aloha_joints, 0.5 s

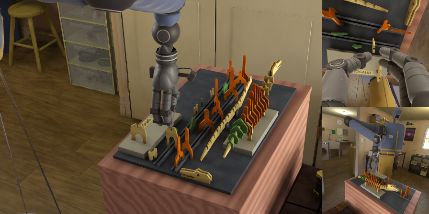R joints 101 55 -123 120 -70 -5 -80, 598 -364 121, -5 -6 -100, -60 -79 7, 16, tips 0 -20 176, 15 19 178, -15 19 178. Torso joints 842. Base. Camera 284 -1552 927, 20 82 -53, 96 -27 -5
[1.771, 0.957, -2.149, 2.094, -1.227, -0.092, -1.403, 0.11, 0.000, -0.020, 0.176, 0.015, 0.019, 0.178, -0.015, 0.019, 0.178, 0.842, 0.000, 0.000, 0.000]

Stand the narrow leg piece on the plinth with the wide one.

[1.756, 0.952, -2.149, 2.069, -1.216, -0.104, -1.431, 0.10, 0.000, -0.019, 0.176, 0.015, 0.019, 0.178, -0.015, 0.018, 0.178, 0.843, 0.000, 0.000, 0.000]
